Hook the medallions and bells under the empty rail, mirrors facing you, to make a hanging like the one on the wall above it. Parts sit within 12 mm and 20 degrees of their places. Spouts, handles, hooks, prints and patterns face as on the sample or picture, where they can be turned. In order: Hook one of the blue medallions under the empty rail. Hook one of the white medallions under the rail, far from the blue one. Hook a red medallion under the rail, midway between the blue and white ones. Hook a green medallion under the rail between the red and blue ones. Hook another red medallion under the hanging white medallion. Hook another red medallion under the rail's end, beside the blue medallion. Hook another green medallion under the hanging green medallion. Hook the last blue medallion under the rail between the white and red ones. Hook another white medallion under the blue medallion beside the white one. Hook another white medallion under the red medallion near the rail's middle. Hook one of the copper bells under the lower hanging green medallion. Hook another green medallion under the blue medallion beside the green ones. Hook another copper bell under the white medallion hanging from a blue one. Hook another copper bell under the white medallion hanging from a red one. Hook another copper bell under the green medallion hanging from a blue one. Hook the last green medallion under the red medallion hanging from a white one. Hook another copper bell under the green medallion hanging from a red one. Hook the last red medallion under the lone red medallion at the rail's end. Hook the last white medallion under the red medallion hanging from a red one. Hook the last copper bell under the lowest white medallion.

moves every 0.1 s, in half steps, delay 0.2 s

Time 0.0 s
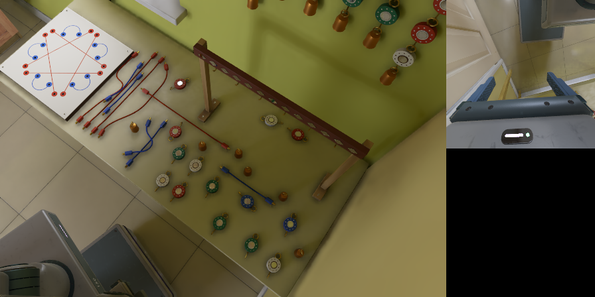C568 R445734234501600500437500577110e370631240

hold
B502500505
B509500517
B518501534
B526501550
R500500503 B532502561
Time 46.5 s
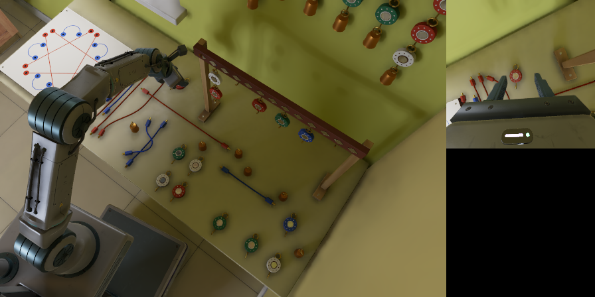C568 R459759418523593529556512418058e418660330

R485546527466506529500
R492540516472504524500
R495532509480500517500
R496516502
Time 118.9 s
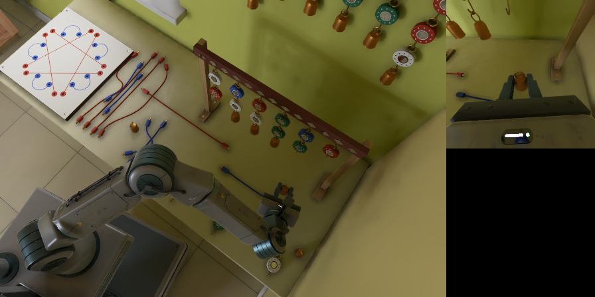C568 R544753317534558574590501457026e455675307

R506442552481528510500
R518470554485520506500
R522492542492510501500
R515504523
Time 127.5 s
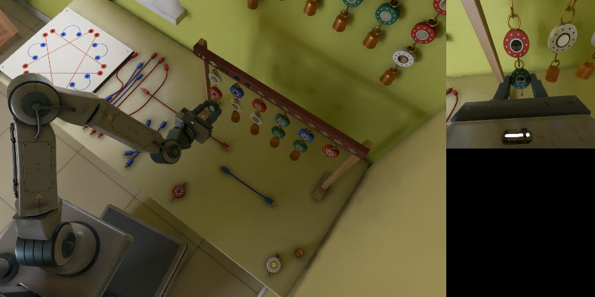C568 R490743380557528577580501440041e396662341

R508510506525500479517
R503504503516500487500
hold
R500498500
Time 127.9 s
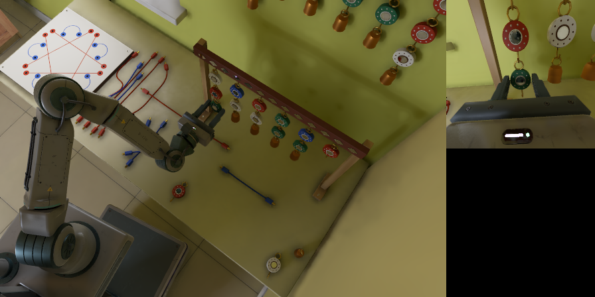C568 R492746382559504580580500440058e402678351

R498500499
R486500483
R471500466499500502487
R458500460491502508500
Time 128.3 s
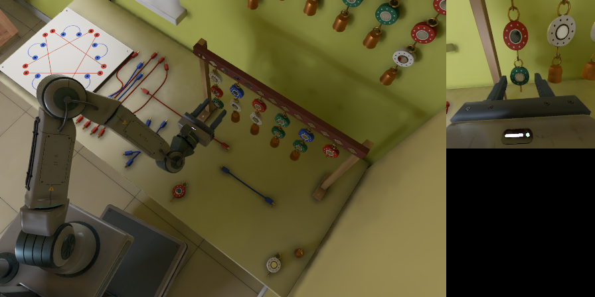C568 R491746380559503580580500440058e402677351

R447504467483502514500
R440506476477502525500
R437508485470504533500
R434510489469508537500
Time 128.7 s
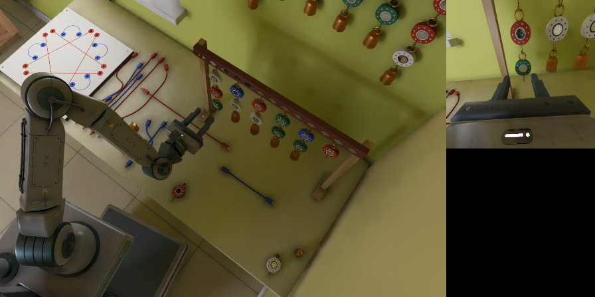C568 R480747373559518578579502439045e394668346

R425512493471512538500
R419514498472520540500
R413514498474526538500
R409514500479534529500e421466435
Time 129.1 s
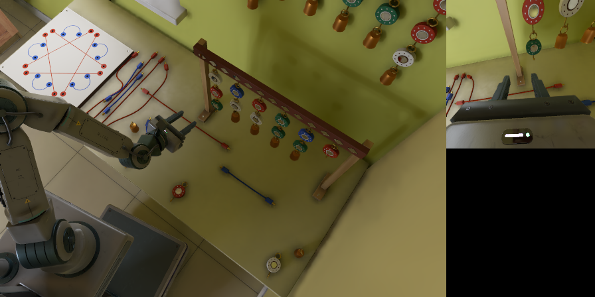C568 R465749371556550566572509431045e379649327

R409516503483542520500e391502472
R410520506487546510500
R414518507490546500500
R417514509492544488500
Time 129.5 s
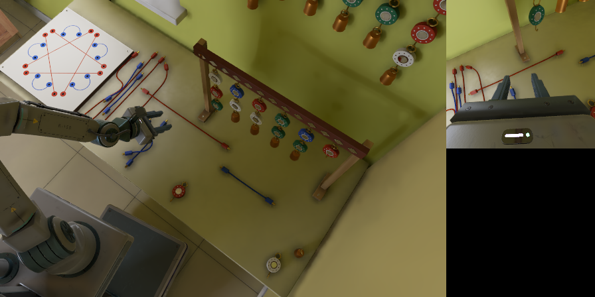C568 R446753372562567541548510413045e356649320

R423514509493544484500e314654512
R424516510491542480500e347662500
R427516510491542477500e377668494
R420522512492538475500
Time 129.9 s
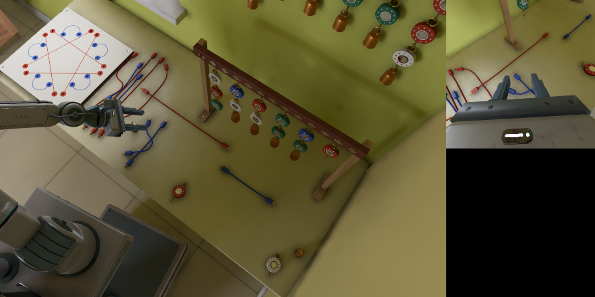C568 R428756373578561515518501402045e318679322

R412534515497530482500
R418544515503520490500
R451548512505512497500
R484544507e496540507
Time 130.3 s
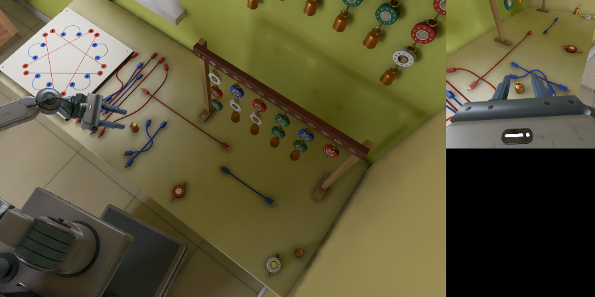C568 R410762377586550496496499400045e302707318

R500526503
hold
hold
R503500500
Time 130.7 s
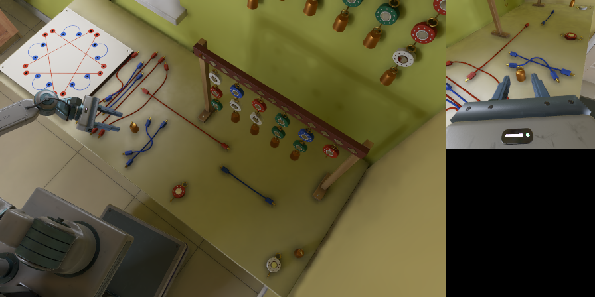C568 R407768378586550494494500400045e301712318

hold
hold
R517512498
R541532498500498500500
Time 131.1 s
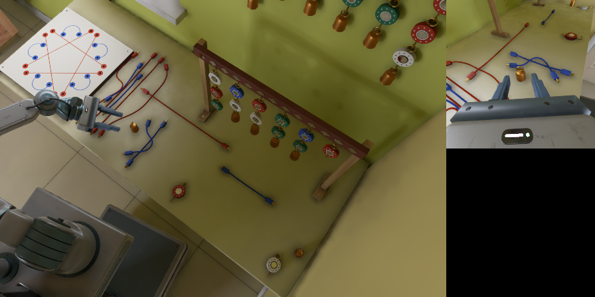C568 R408768378586550494494500400045e302712318

R549540497
R542536496500498500500
R528524497
R518514500500498500478
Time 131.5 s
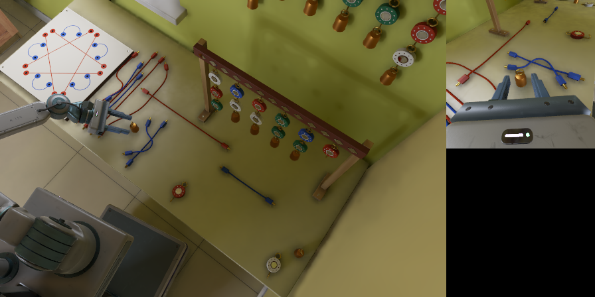C568 R416776377586550495494500400045e305715325

R508506499
hold
hold
hold
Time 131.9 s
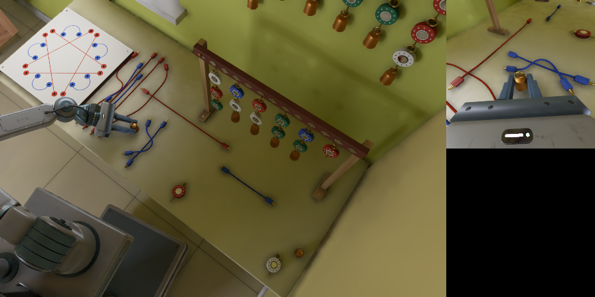C568 R419777377587550496495500400026e306715326

R500492500500502500496
R500478500
R514456496500494503500e504458495
R532438490501486508500e515422497
R560438484497474513500
R585450479494464516500
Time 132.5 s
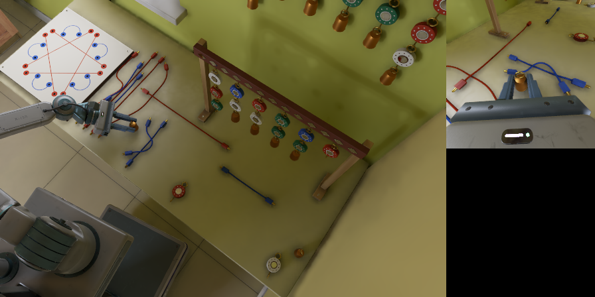C568 R421771377586551498498500400026e308706326

R600466476492456516500
R606476476492454516500
R605484480493454515500
R602488483495454512500
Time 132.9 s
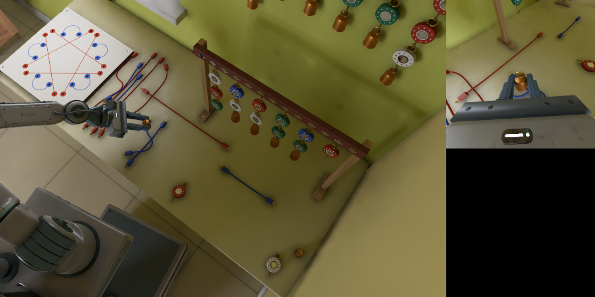C568 R439761372577561518525496403026e333672332

R603490489495454509500e691414489
R606494494498452509500e675448489
R607500500499454507500e656480500
R601508506499456507500e644500502
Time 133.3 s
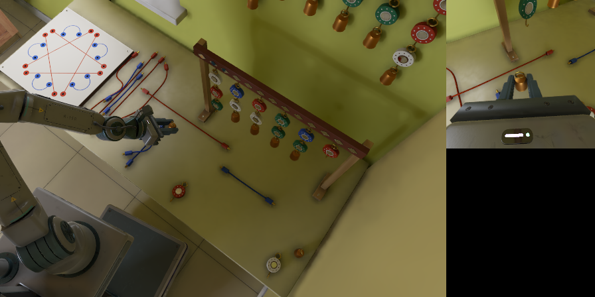C568 R462759369562568539556495418026e373653332

R590510517502464507500e622512503
R570512522503478505500
R543508520502488504500
R518504513
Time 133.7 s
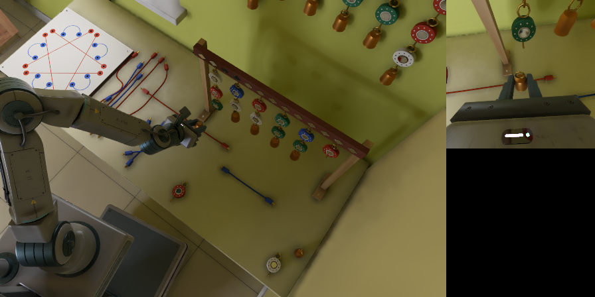C568 R483760372545570555578499437026e398655333

hold
hold
R511498512499496502500
R521494525499494504500
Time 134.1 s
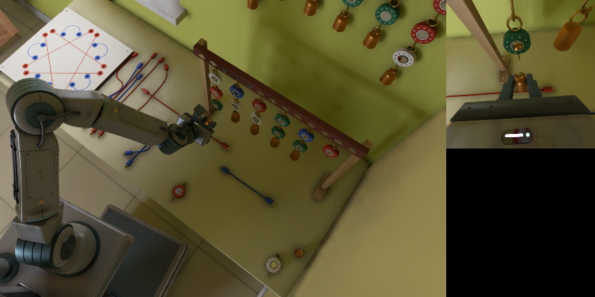C568 R486761374542570557580500440026e401656333

R522496526499494504500
R518500522500498500500
R515504520507500495500
R512508517513500490500
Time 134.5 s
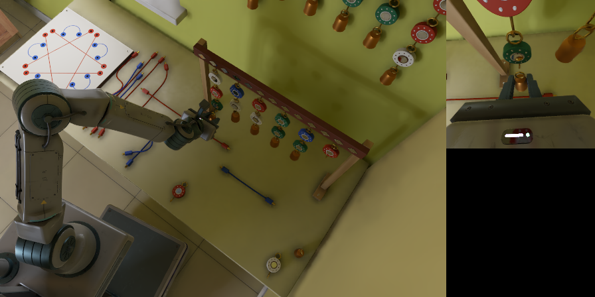C568 R490760379539572558582501443026e405657333

R510510513519500487500
R507512511520500485500
R506512505518500484500
R505508504517500486517
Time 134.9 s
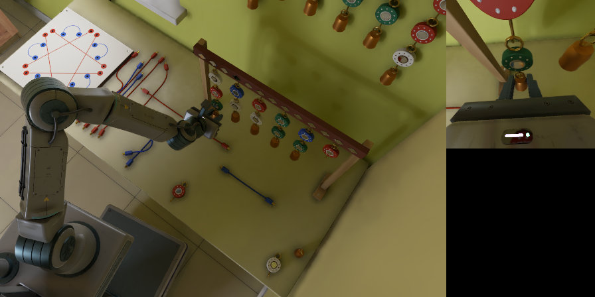C568 R492762382544563565582501443026e405664340

R503504503512500492500
hold
hold
R495498496
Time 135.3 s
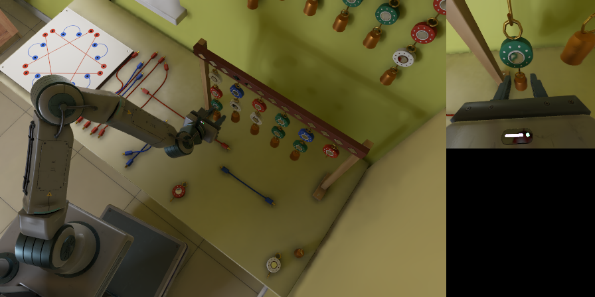C568 R493764383548552571582500443043e405669344

R480494473
R464488449500500500516
R454486433496498505500
R451486431491492514500
